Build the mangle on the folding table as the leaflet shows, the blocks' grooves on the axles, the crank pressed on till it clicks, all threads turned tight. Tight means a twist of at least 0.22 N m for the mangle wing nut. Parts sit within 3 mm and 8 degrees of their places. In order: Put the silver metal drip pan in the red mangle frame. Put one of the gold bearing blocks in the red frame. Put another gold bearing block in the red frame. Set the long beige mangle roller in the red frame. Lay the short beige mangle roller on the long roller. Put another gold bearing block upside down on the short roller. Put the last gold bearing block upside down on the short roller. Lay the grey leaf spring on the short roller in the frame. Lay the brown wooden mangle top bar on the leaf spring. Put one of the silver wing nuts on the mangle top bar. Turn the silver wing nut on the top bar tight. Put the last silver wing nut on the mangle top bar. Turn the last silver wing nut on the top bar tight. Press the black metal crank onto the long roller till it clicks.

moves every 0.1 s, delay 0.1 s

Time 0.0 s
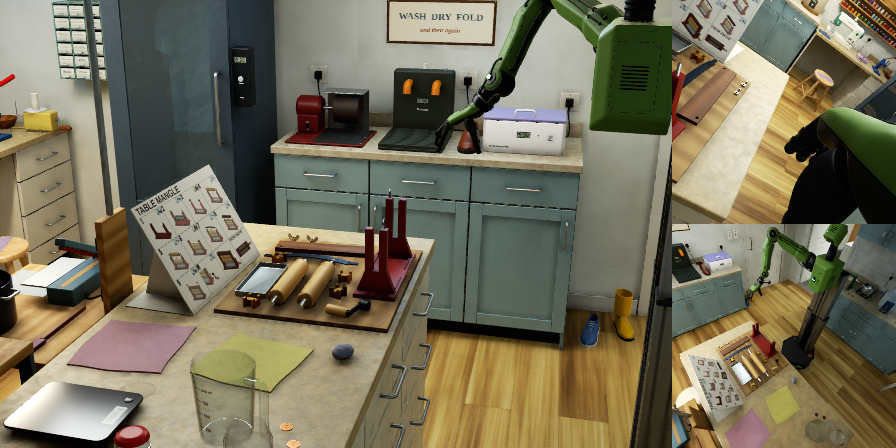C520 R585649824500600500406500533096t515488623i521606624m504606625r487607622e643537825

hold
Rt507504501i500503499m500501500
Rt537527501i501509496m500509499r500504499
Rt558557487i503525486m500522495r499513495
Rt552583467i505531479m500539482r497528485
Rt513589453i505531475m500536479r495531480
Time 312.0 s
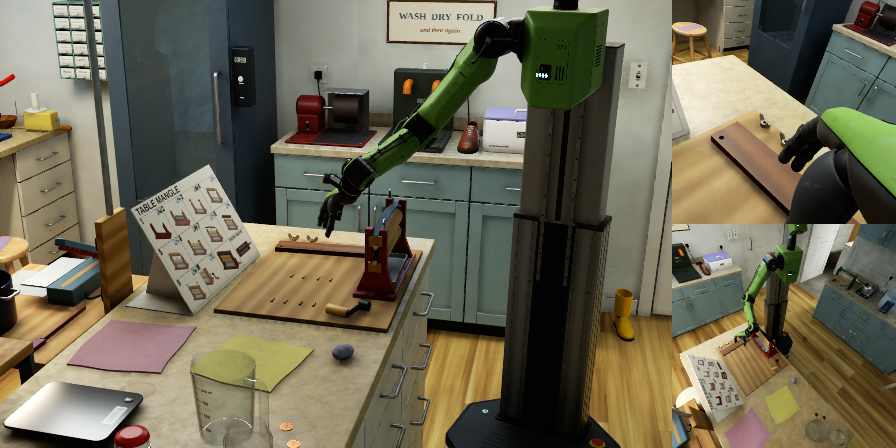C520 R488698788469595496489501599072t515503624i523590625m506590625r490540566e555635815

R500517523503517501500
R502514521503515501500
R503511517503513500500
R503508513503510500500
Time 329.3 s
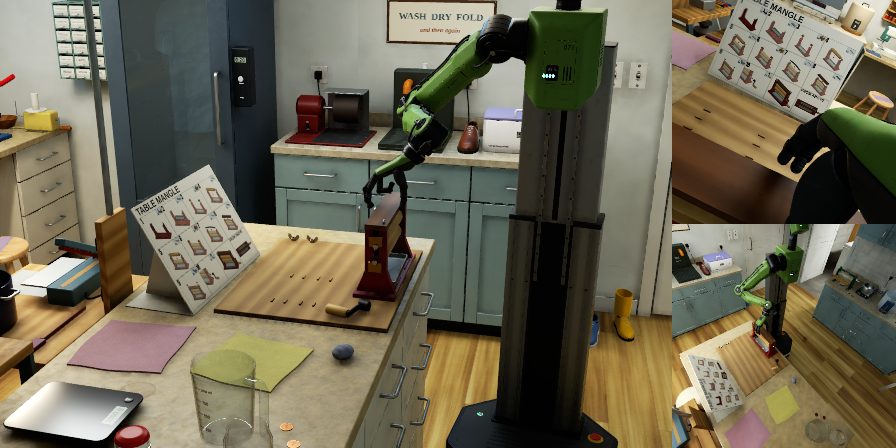C520 R529667757492597478403498526068t515505625i524588625m506588625r490540566e553621835

R500492502
R500497500
hold
hold
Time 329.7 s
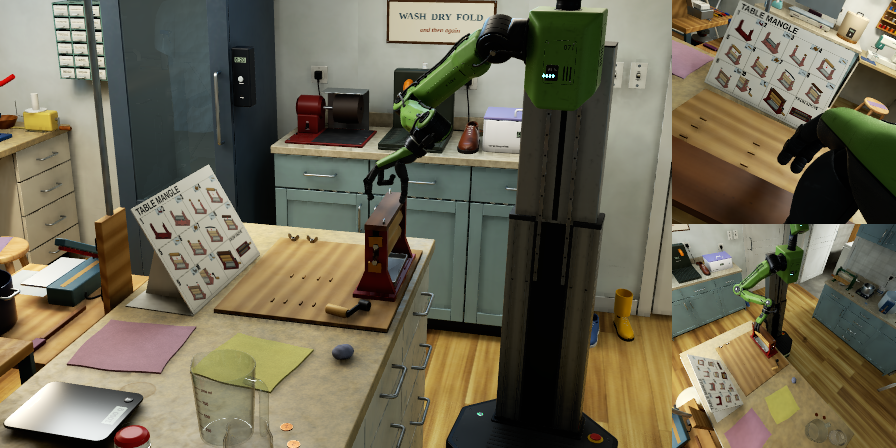C520 R529664757490597479403496526068t515505625i524588625m506588625r490540566e552620835

Ri499501500
Rt500496500i498506501m499489498
Rt500490500i495512500m498467482
Rt500485499i493515499m499459463
Rt500487498i493511497m501470457
Ri496506498m501486470
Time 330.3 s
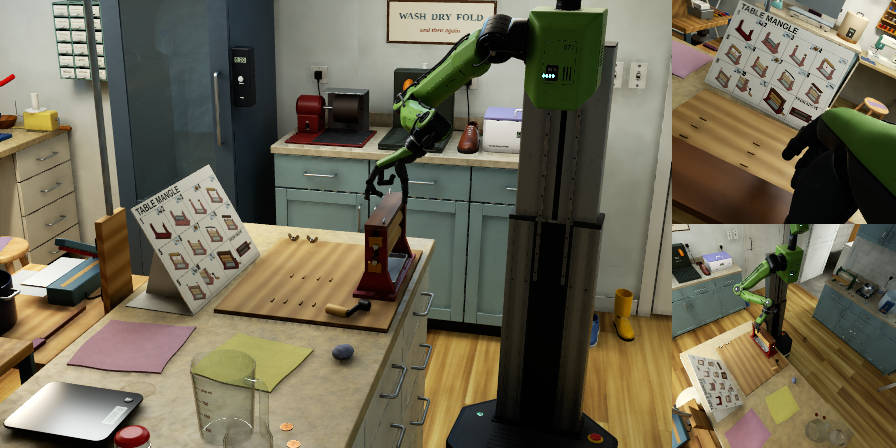C520 R529664757490597479403496526068t515493624i518602625m505550599r490540566e552621835

hold
Rm500499493
hold
hold
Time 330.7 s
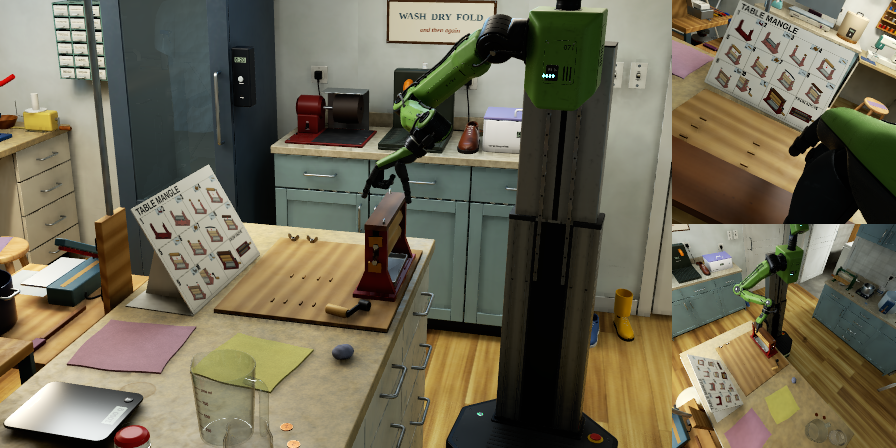C520 R529664757490597479403496526071t515488623i515606623m506543576r490540566e552621835

R493497495497503501500t500506502i499494502
R485494490494507503500t500517502i499483502
R476493488492510504500i500483501
R470494489492513504500i500488500
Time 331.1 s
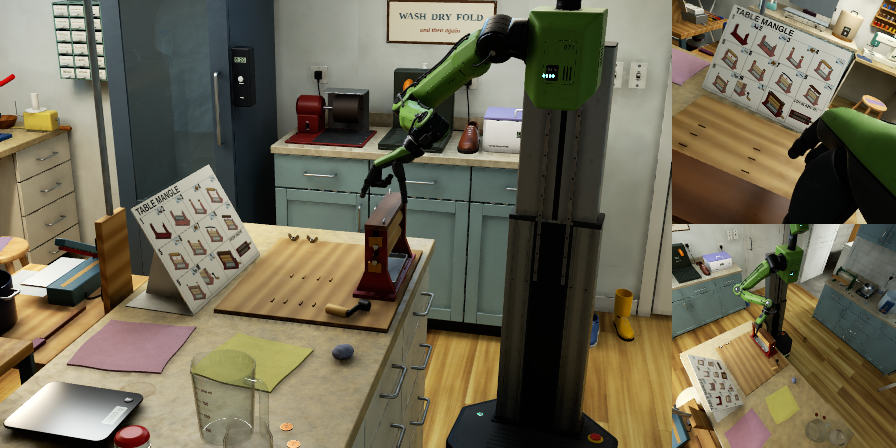C520 R525663755486596474405495532056t515498625i514594626m506544574r490540566e550621832

R465497493494516504500t500508499i500490499
R464500498495517504500t500510499i500487500
R464503504496517504500t500511499i500487500
R465506509498518504500t500512500i500488500
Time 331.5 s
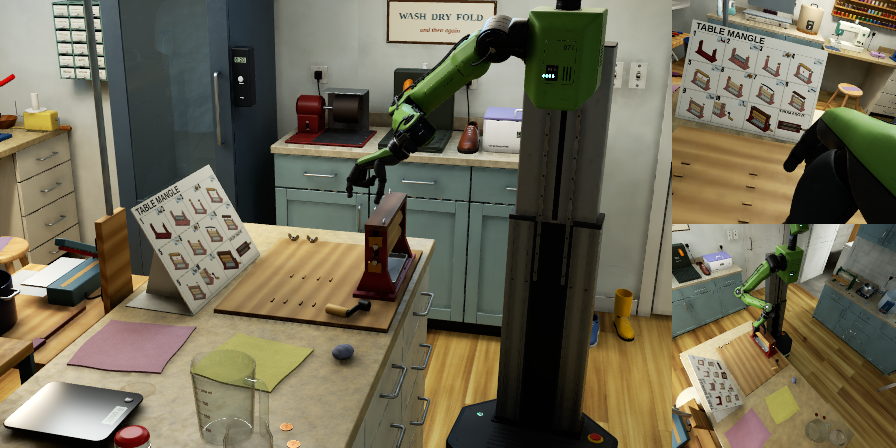C520 R510662752474592471416493553035t515511624i515579625m506544574r490540566e547622826

R467508513499519503500t500510500i500489500
R469509514499519503500t500509500i500495500
R470509515499518503500t500508500i500496500
R472509516499518503500t500501500i500496500
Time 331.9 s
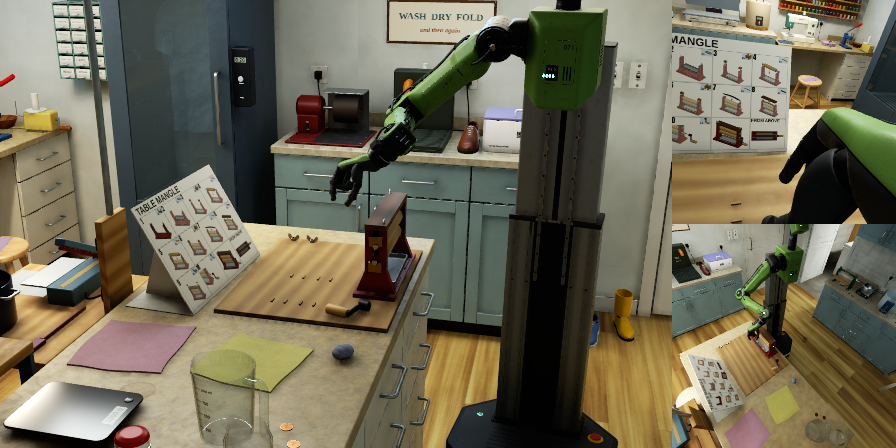C520 R496666757464590477433492574018t515523624i515569625m506544574r490540566e546624821

R474508516499519503500t501507499i501489498m500500498r500500498
R476507516499518503500t501500500i500499500m501500500r500500501
R478506516498518503500t501508498i501494498m500500499r500500499
R480506516498518503500t500500501i499504501m500500502r500500501
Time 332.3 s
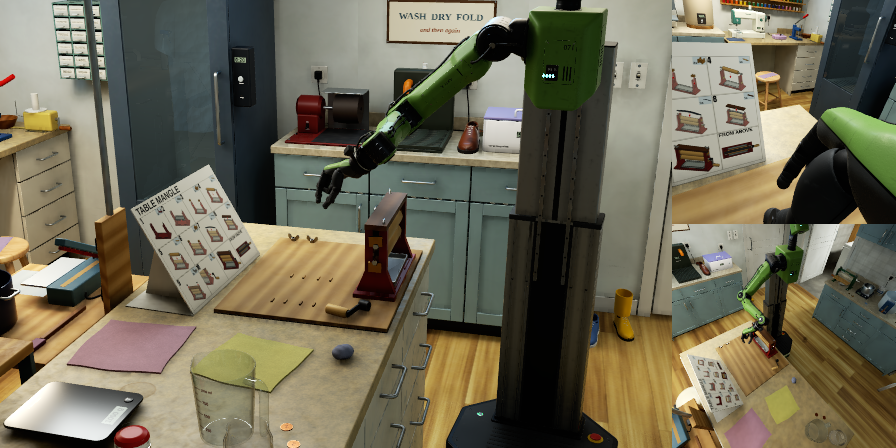C520 R484670765455588486456491589011t515527624i516563625m506543573r490540565e545625816

R481506516498518503500t500503499i500497499m500500501
R482506516498518503500t500508498i501492498m500500498r500500497
R485506517498519503500t500498501i500503501m500500501r500500501
R487506517499518503500m500500501r500500501
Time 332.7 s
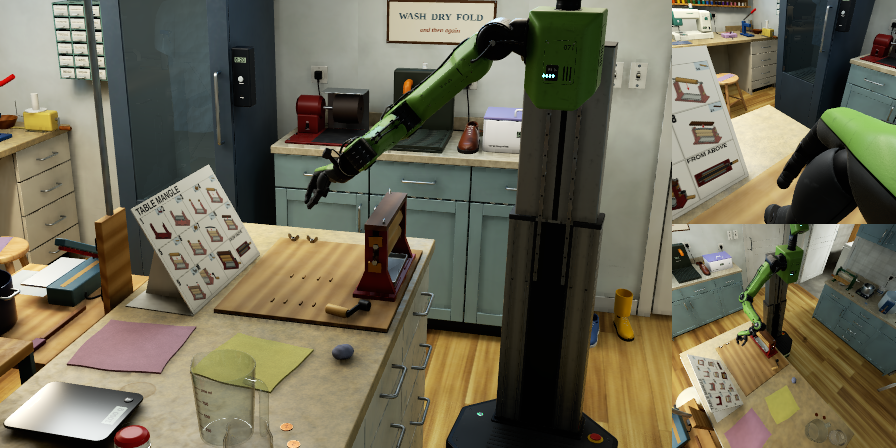C520 R476672772449586497482493598003t516533622i516558623m506543573r490540564e543625809

R489506518499518503500
R490506518499518503500i499503500
R492506518500518503500
R494506518500518503500
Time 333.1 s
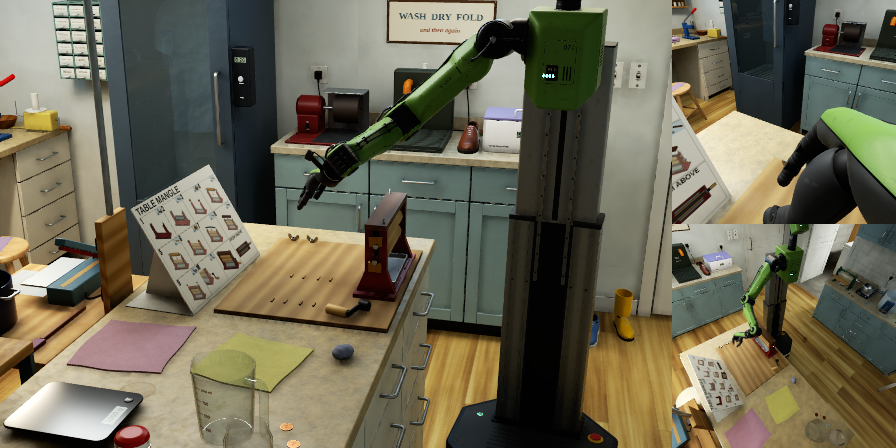C520 R471675780446584509508494599012t515527625i515566625m506543575r490540566e542625803

R496505516500516503500
R498503513500514502500
R499502510500511502500
R500501507500508501500
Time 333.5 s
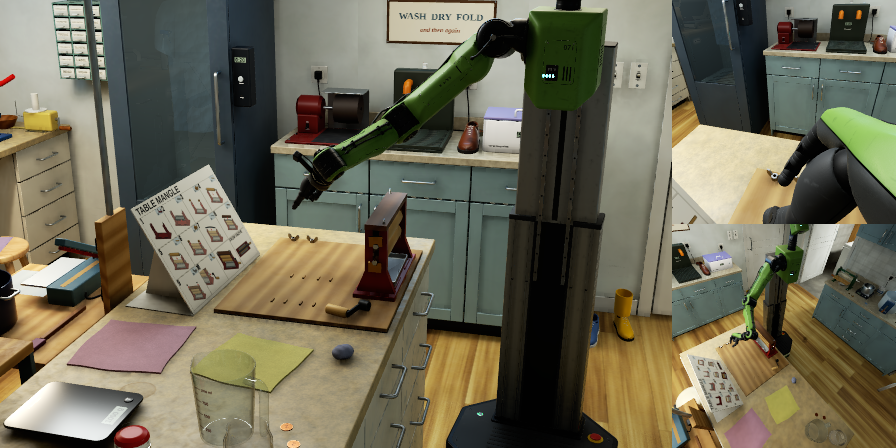C520 R470677786447582522531495595012t515527625i515566625m506544575r490540566e540625798

R501500504
R501500501500501500500
hold
hold
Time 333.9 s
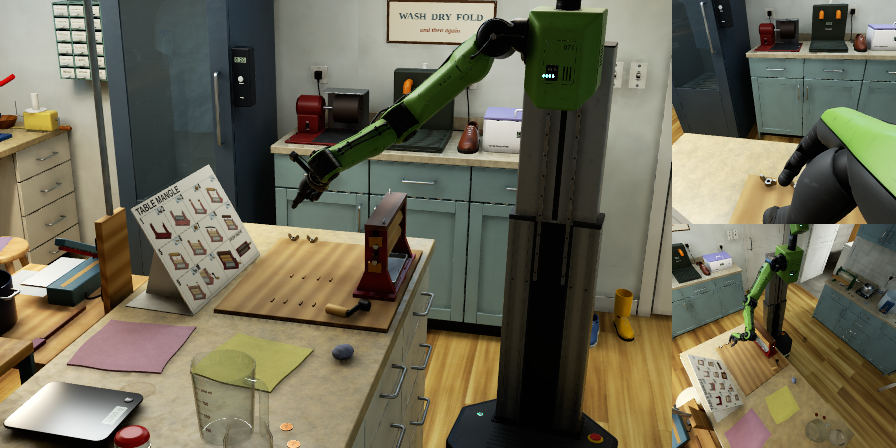C520 R470677788448582525536495593012t515527625i515566625m506544575r490540566e540624797

B500500495
B500500481
R500500501 B500500462
B500500449
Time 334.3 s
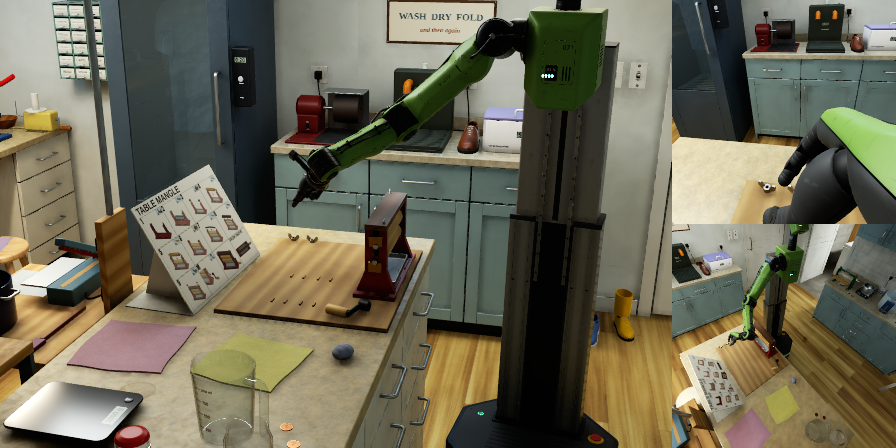C520 R470677797449582527540495591012t515527625i515566625m506543575r490540566e540624803

R500500503500501500500 B500500447
B500500456
B500500473
R500499497
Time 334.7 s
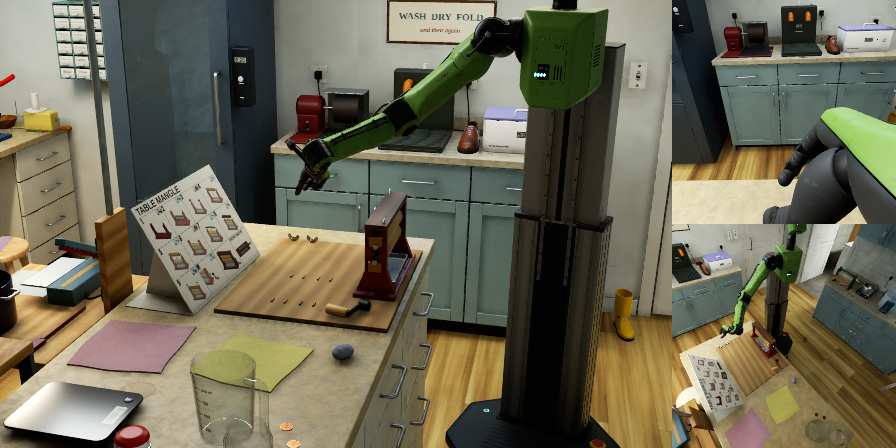C520 R472678821453582534553495585012t515527625i515566625m506544575r490540566e543624816

R500499496500499500500
hold
hold
hold
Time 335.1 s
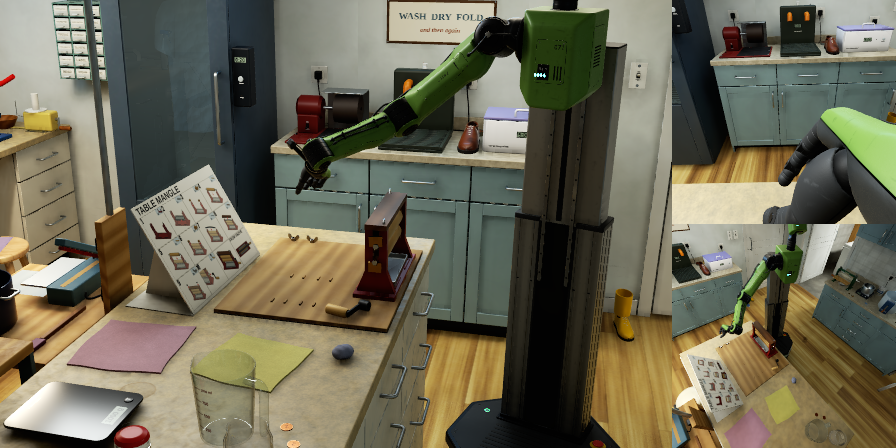C520 R472677820453582533552495585012t515527625i515566625m506544575r490540566e543624816

hold
R500504499e500504500
R500510499e500511500
R500518499e500518500
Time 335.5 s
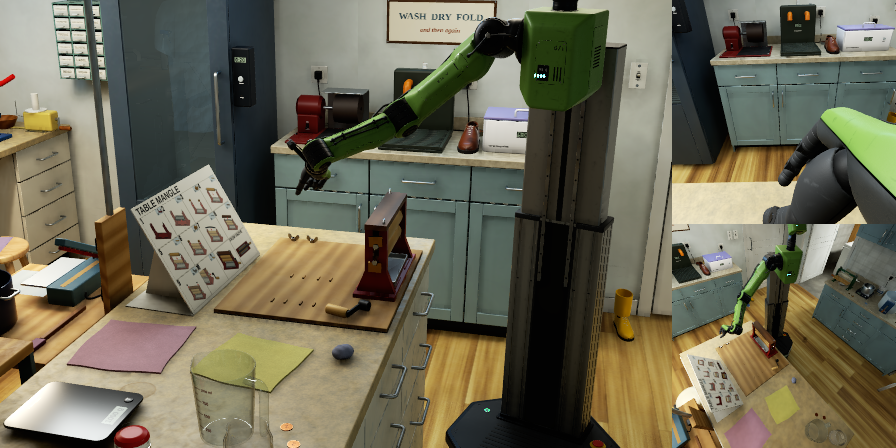C520 R472679820453582533552495585012t515527625i515566625m506544575r490540566e543627816

R500523500e500522500
R500528500e501524499
R500529500e501524498
R500526499e500523499
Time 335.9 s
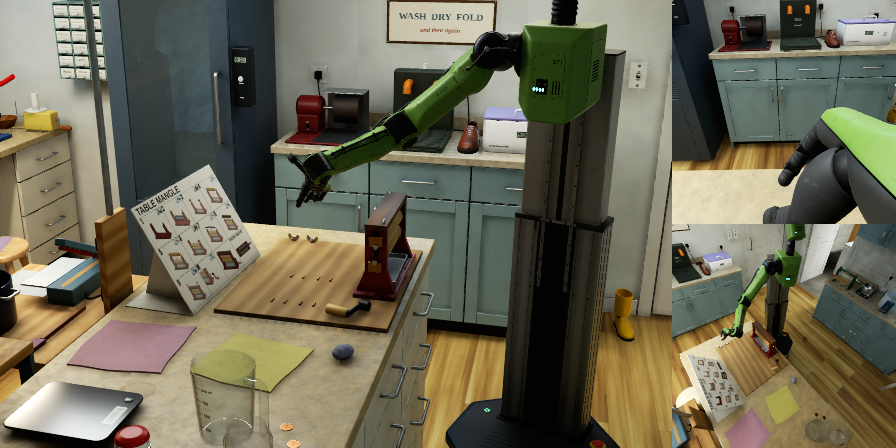C520 R472691820453582533552495585012t515527625i515566625m506544575r490540566e543637816

R500523499e500523500
R500522499e500522500
R499522500e500522500
R499523500e500522500
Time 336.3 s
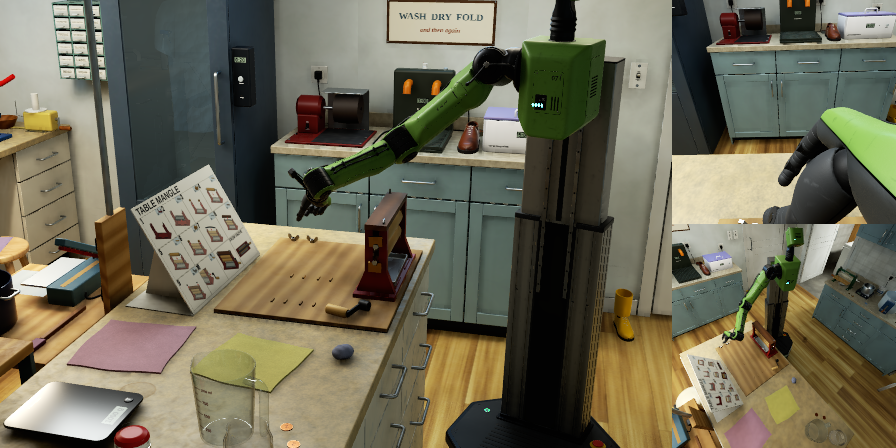C520 R472701820453582533552495585012t515527625i515566625m506544575r490540566e543647816

R500521499e500522500
R500516499e499520501
R500508500
hold
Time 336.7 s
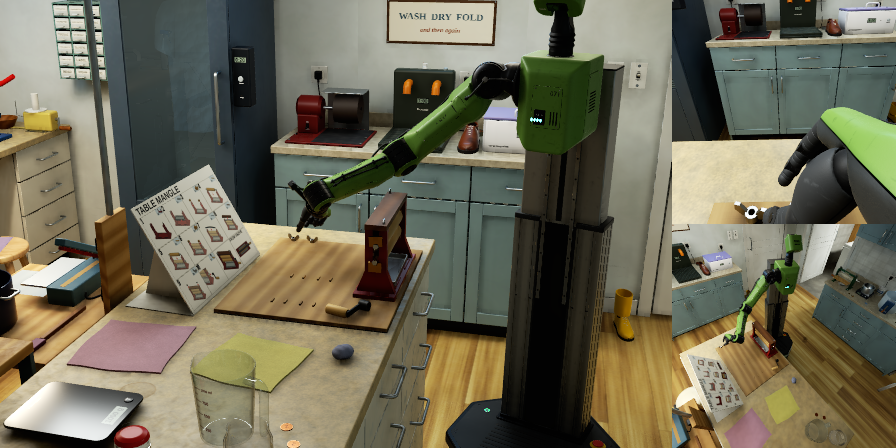C520 R472707820453582533552495585012t515527625i515566625m506544575r490540566e543654816

hold
R501500500
hold
hold
R499504500499500499500
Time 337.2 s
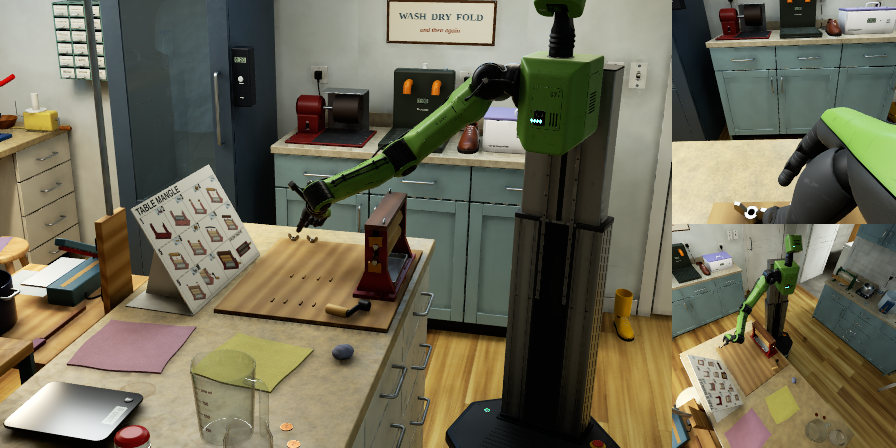C520 R472707820453582533552495585012t515527625i515566625m506544575r490540566e543654816

R497508502
R495511502498500498500
R494511503498500497500
R494511503498500497500
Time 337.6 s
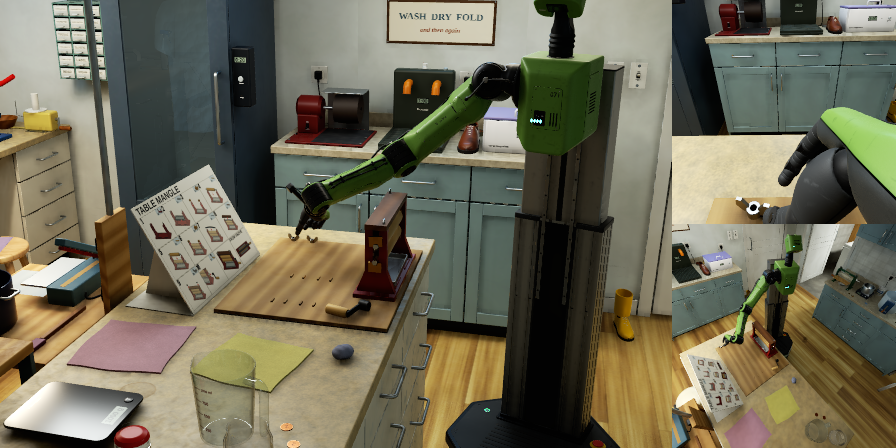C520 R470711820455584531552496585012t515527625i515566625m506544575r490540566e542654813

R495510503498500498500
R495509503498499498500
R496508503498499498500
R497505502
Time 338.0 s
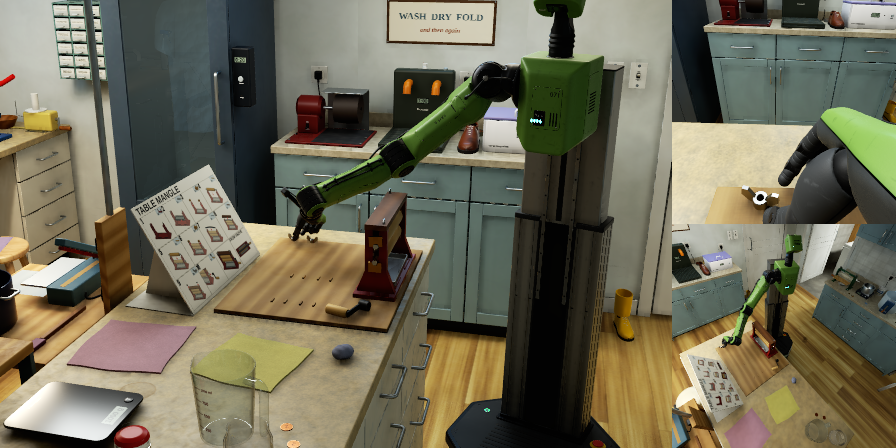C520 R468715822458586528551497586012t515527625i515566625m506544575r490540566e540653810

hold
hold
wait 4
R499499501
hold
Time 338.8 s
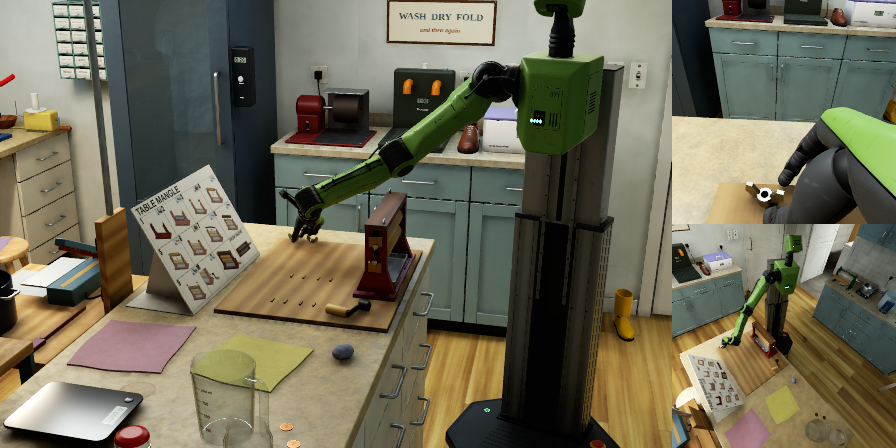C520 R468716822458587528551497586012t515527625i515566625m506544575r490540566e540652810

R500500500
hold
Rt499507499i500496500
hold
Ri500496500
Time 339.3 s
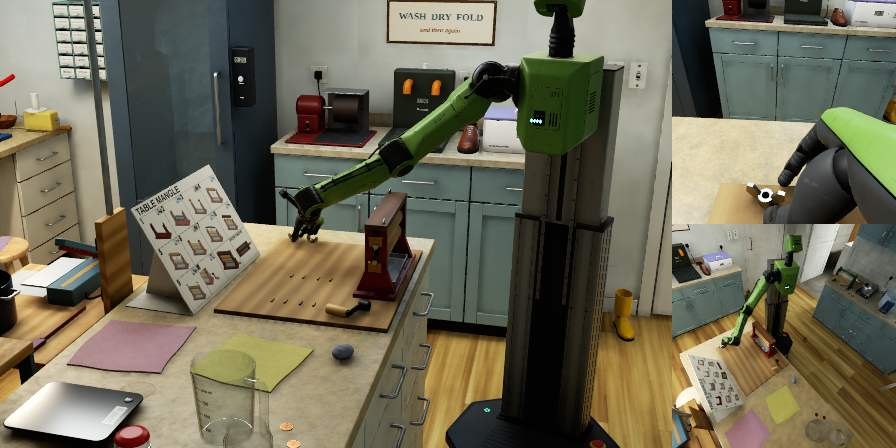C520 R467716822458587528551497586007t515532624i515564625m506543575r490540566e540652810

Rt500504500i500496500
Ri500496500
Rt500503500i500496500
Rt500504500i500495500
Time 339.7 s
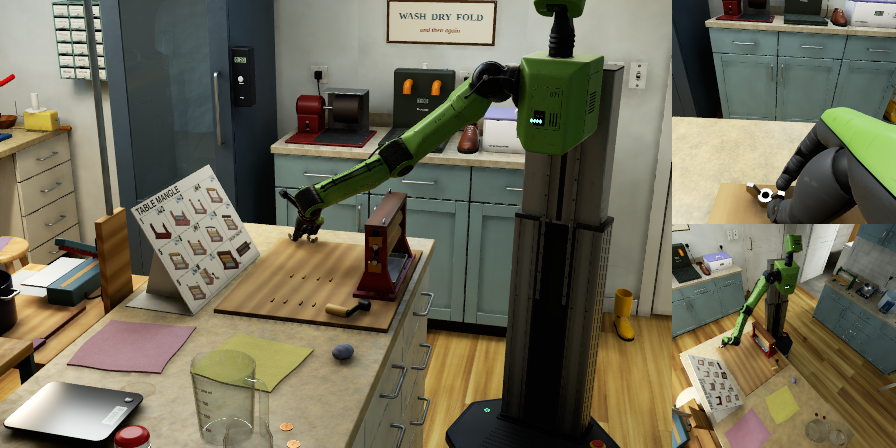C520 R467716822458587528551497586001t515535624i516559625m506543575r490540566e540652810

Ri500495500
Rt500504500i500495500
Rt500504500i500495500
Rt500502500i500498500
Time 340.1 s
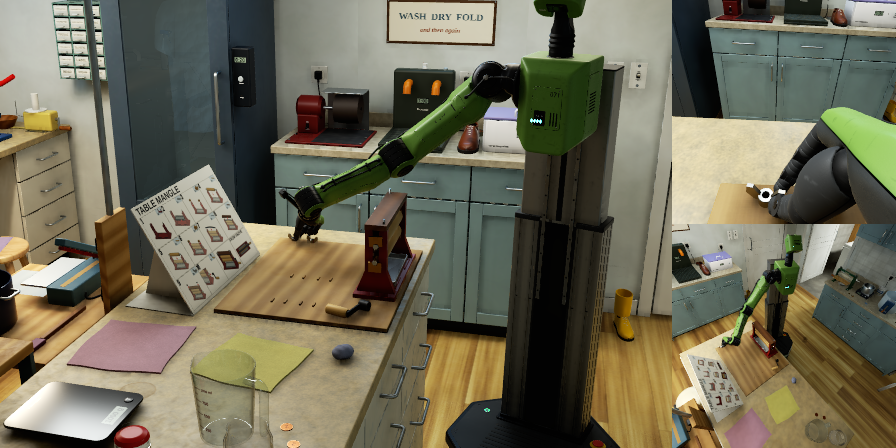C520 R468716822458587528551497586000t515539624i516555626m506543575r490540566e540652810

Rt501504498i501494497m500500499r500500499
Rt501511496i502488495m500500497r500500497
Rt502517493i503483492
Rm500500497r500500497
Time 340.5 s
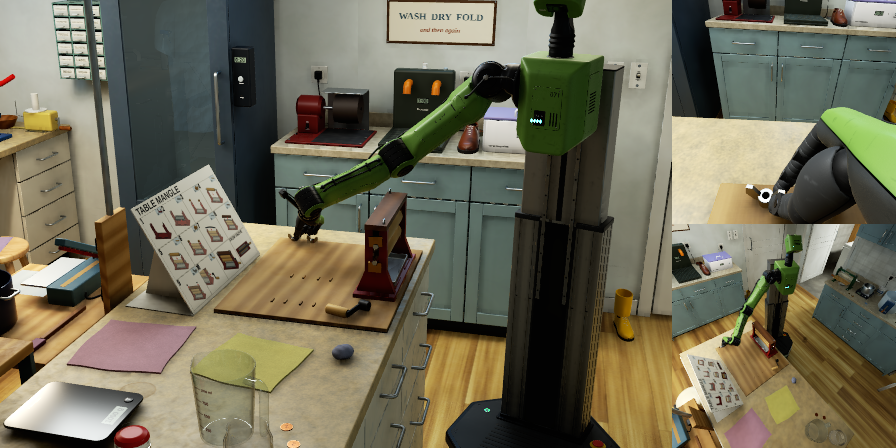C520 R467716822458587528551497586000t515540624i516553625m506544572r490540564e540652810

Rm500500497r500500497
R500497499500501500500m500500497
R500492499500504500500m500500497r500500497
R500488499501506500500m500500497r500500497
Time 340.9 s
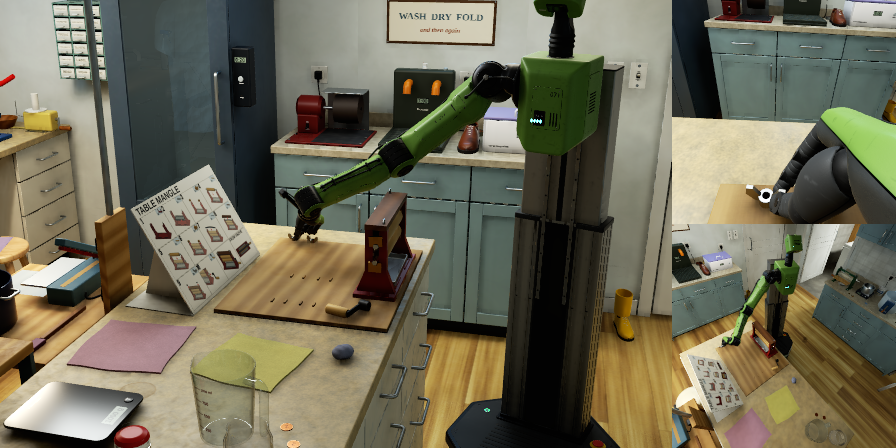C520 R468714822459587529553497585000t515540624i516553625m506544569r490541561e539652809

R499487499500506500500
R499489499500505499500m500500497r500501497
hold
R501498500m500500497
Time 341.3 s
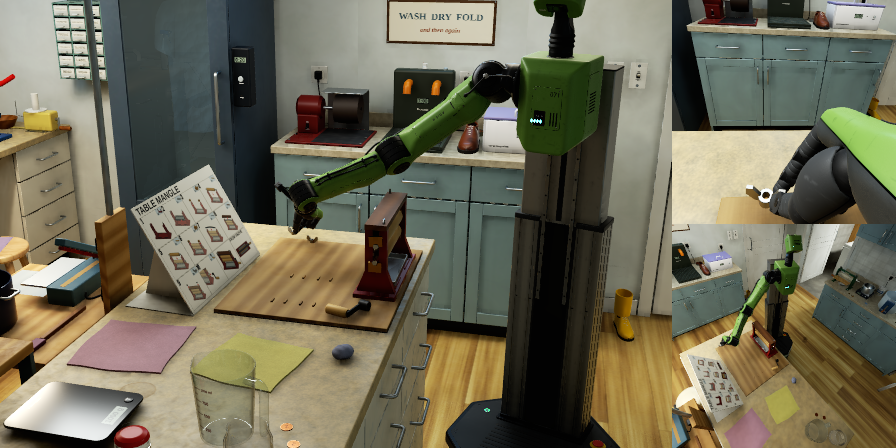C520 R467710822462587532559496581000t515540624i516553625m506544566r490541557e537649807

Rm500501498r500501499
hold
R500499500
R500494500e500495501
R501487500e500488501
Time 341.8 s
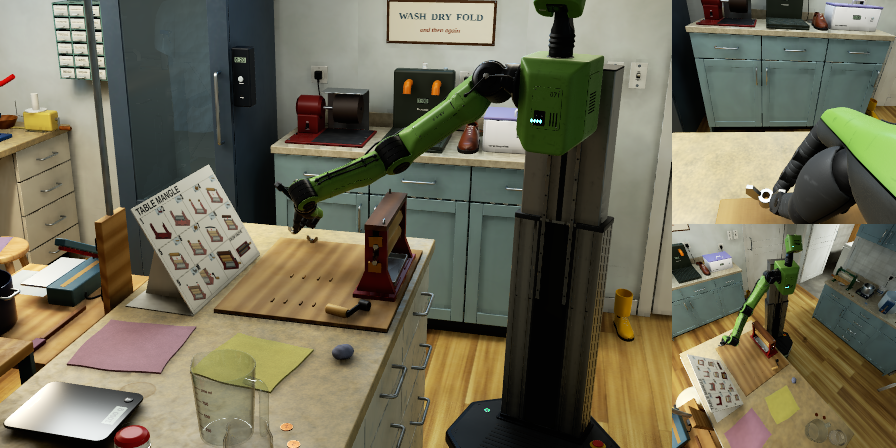C520 R467710822462587532559496581000t515540624i516553625m507545564r490542556e537649808

R501480500e501481500
R501475500e500478501
R501470500e500476502
R501471500e500477502
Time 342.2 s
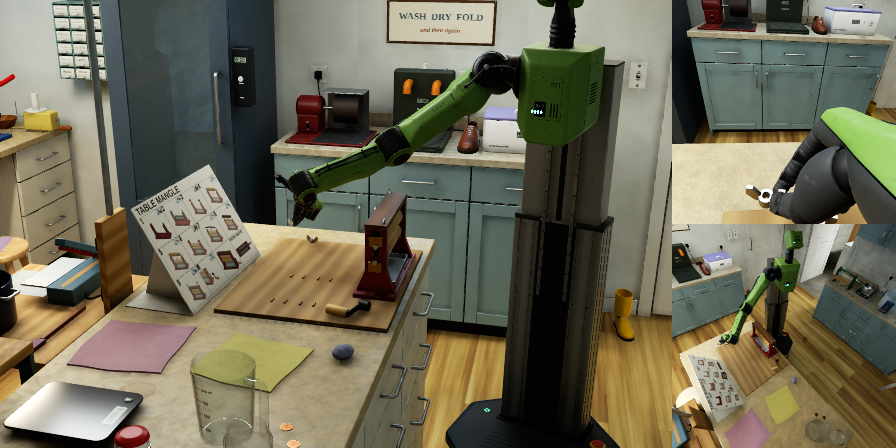C520 R467701822462587532558496581000t515540624i516553625m507545564r490542556e537640808

R501475500e500477501
R501477500e500478500
R501478500e500478500
R501477500e500478500
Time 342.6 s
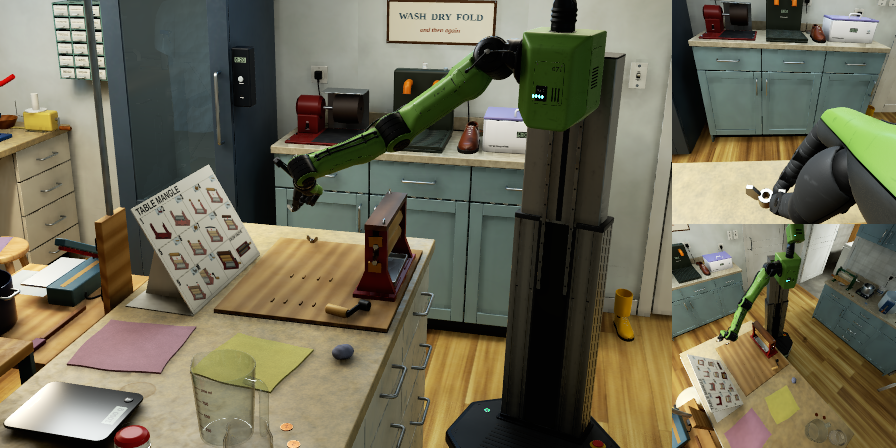C520 R467690822462587532559495581000t515540624i517553625m507545564r490542556e537630808

R501477500e500478500
R501479500e500478500
R501486500e501482499
R501494500
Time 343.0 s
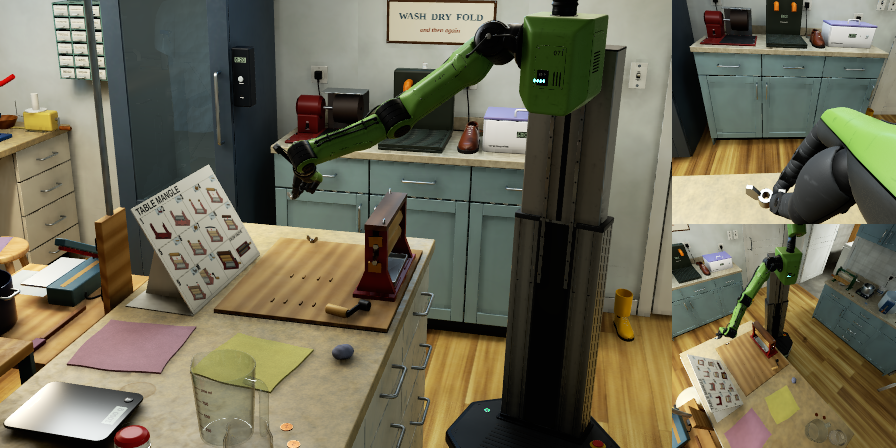C520 R467681822462587532558496581000t515540624i517553625m507545564r490542556e537620808

R500499500
hold
hold
hold
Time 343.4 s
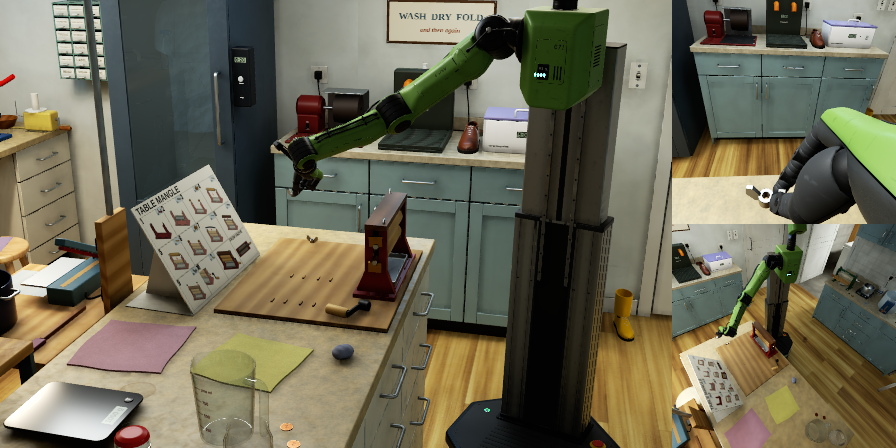C520 R467681822462587532558496581000t515540624i517553625m507545564r490542556e537620807

B500500499
B500500491
Rt504516494i503485494m500500499r500501500 B500500477
B500500460
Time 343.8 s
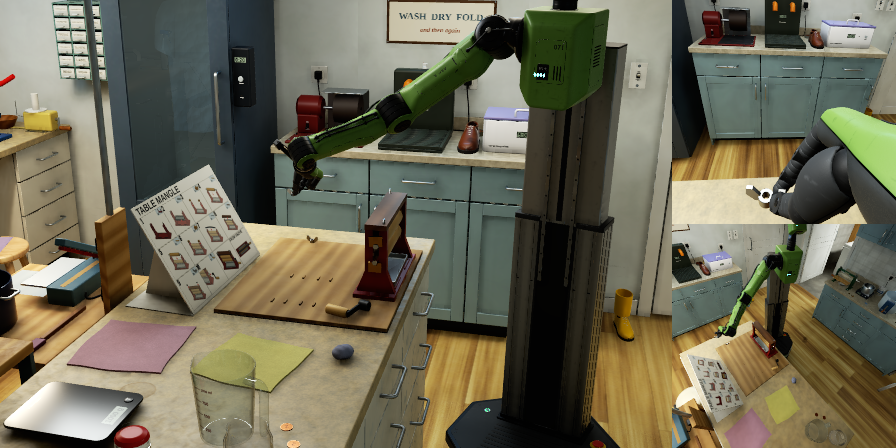C520 R468680827463587533561496579000t515540624i517553625m507545564r490542556e538620811

R500500503 B500500446
B500500435
Rt502515494i500483493 B500500430
B500500429
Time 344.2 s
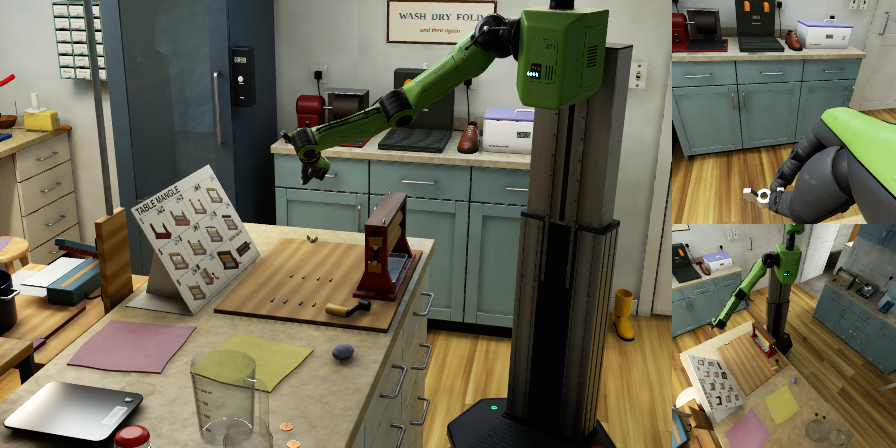C520 R477681859469587539574496567000t516541624i520553626m507545563r490543556e543620830

R501499500 B500500431
B500500438
Rt506514494i497484492 B500500449
R500499498500500501500 B500500464
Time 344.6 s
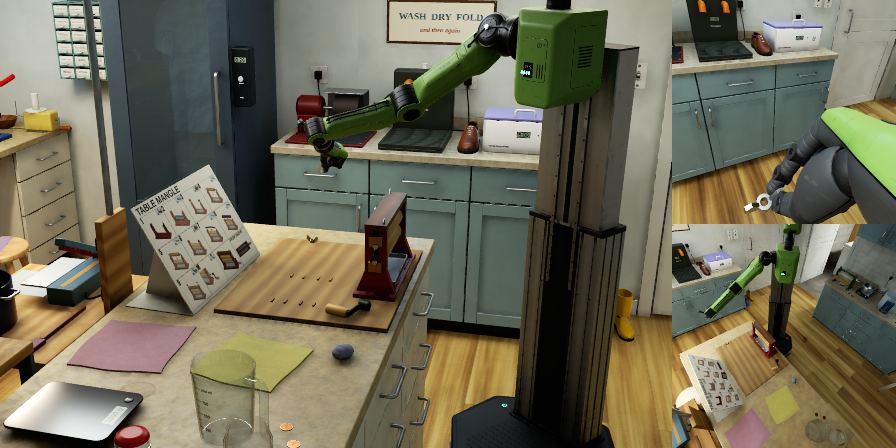C520 R493681889477587544585496553000t513542623i522552625m507545563r490543556e551620849

B500500480
R500499497t510515494i501486494
R500499497
hold
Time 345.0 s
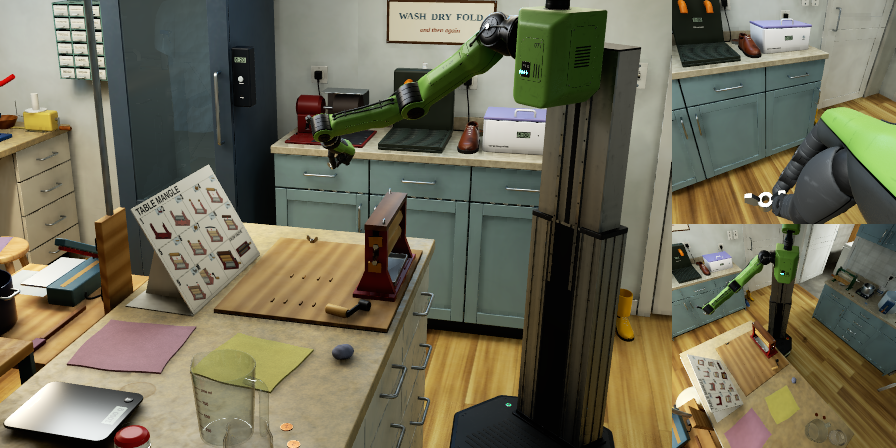C520 R496680894478587545587496550000t513540623i516552625m507545563r490543556e554620852

hold
hold
R497501496499496500500
R493503491498492500500
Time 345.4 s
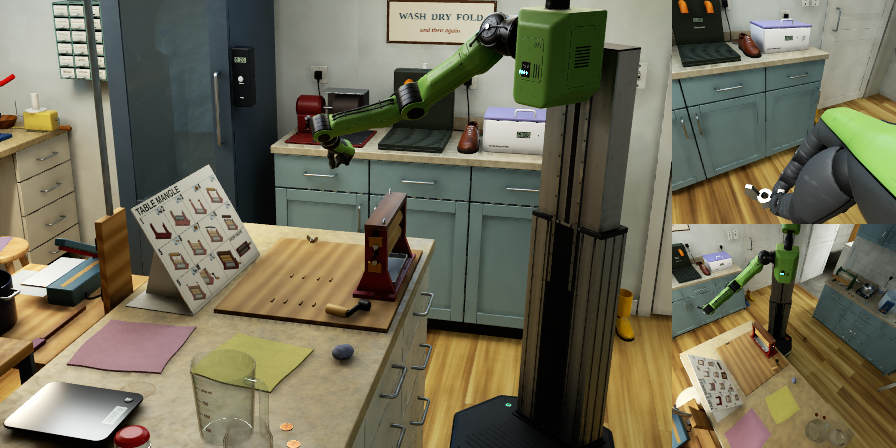C520 R495681894477587544586497551000t515540624i516553625m507545563r490543556e554620852

R491505485497487499500
R489505482497484499500
R488505479496483500500
R489505477496483500500
